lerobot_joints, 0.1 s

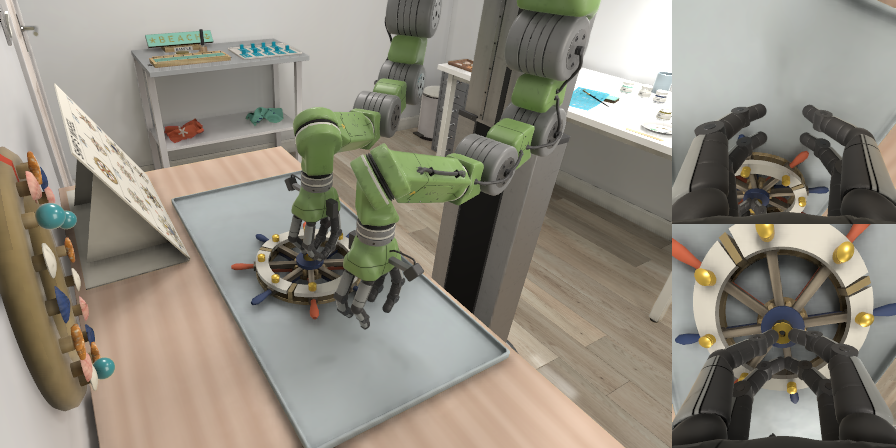R joints -35 15 52 40 128 137 -31, 507 98 63, 1 0 -100, -97 -24 -1, 10, tips 18 -13 145, 18 13 146, -18 5 145, -18 -5 145. L joints 13 -9 76 43 125 142 -54, 512 300 72, 0 0 -100, 97 26 0, 40, tips 19 28 147, 18 -28 147, -18 -28 146, -18 28 146. Torso joints 666. Base. Camera 877 795 630, -43 -73 -54, -87 50 3
{"right_j1.pos": -34.9, "right_j2.pos": 15.4, "right_j3.pos": 52.2, "right_j4.pos": 39.9, "right_j5.pos": 128.2, "right_j6.pos": 136.6, "right_j7.pos": -30.6, "right_grip.pos": 8, "right_thumb_x.pos": 18.1, "right_thumb_y.pos": -13.1, "right_thumb_z.pos": 145.4, "right_index_x.pos": 18.4, "right_index_y.pos": 12.9, "right_index_z.pos": 145.6, "right_middle_x.pos": -18.4, "right_middle_y.pos": 5.3, "right_middle_z.pos": 145.0, "right_ring_x.pos": -18.4, "right_ring_y.pos": -4.7, "right_ring_z.pos": 145.2, "left_j1.pos": 13.5, "left_j2.pos": -9.2, "left_j3.pos": 76.2, "left_j4.pos": 43.3, "left_j5.pos": 124.6, "left_j6.pos": 142.1, "left_j7.pos": -54.1, "left_grip.pos": 31, "left_thumb_x.pos": 18.6, "left_thumb_y.pos": 27.9, "left_thumb_z.pos": 146.7, "left_index_x.pos": 18.4, "left_index_y.pos": -27.8, "left_index_z.pos": 146.7, "left_middle_x.pos": -18.4, "left_middle_y.pos": -28.2, "left_middle_z.pos": 146.4, "left_ring_x.pos": -18.4, "left_ring_y.pos": 27.9, "left_ring_z.pos": 146.5, "t1.pos": 665.6, "forward.pos": 0.0, "left.pos": 0.0, "turn_left.pos": 0.0}

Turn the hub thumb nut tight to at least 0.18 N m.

{"right_j1.pos": -34.2, "right_j2.pos": 19.4, "right_j3.pos": 45.0, "right_j4.pos": 44.1, "right_j5.pos": 127.1, "right_j6.pos": 138.5, "right_j7.pos": -2.6, "right_grip.pos": 0, "right_thumb_x.pos": 18.1, "right_thumb_y.pos": 4.9, "right_thumb_z.pos": 136.4, "right_index_x.pos": 18.4, "right_index_y.pos": -14.1, "right_index_z.pos": 130.6, "right_middle_x.pos": -18.4, "right_middle_y.pos": -21.7, "right_middle_z.pos": 129.0, "right_ring_x.pos": -18.4, "right_ring_y.pos": 22.3, "right_ring_z.pos": 128.2, "left_j1.pos": 13.5, "left_j2.pos": -9.2, "left_j3.pos": 76.1, "left_j4.pos": 43.3, "left_j5.pos": 124.6, "left_j6.pos": 142.1, "left_j7.pos": -54.1, "left_grip.pos": 32, "left_thumb_x.pos": 18.0, "left_thumb_y.pos": 27.8, "left_thumb_z.pos": 146.7, "left_index_x.pos": 18.4, "left_index_y.pos": -27.8, "left_index_z.pos": 146.7, "left_middle_x.pos": -18.4, "left_middle_y.pos": -28.3, "left_middle_z.pos": 146.7, "left_ring_x.pos": -18.4, "left_ring_y.pos": 27.8, "left_ring_z.pos": 147.2, "t1.pos": 665.6, "forward.pos": 0.0, "left.pos": 0.1, "turn_left.pos": 0.0}
